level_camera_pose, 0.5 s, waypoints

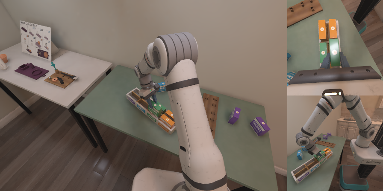R 58 645 516, 29 91 -29, -71 0 -70, 29. Base. Camera 1588, 0 74 67, 100 0 0
R514661379529591471429500430029 B500500500

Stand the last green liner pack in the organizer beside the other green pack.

R515671379528592471428500431027
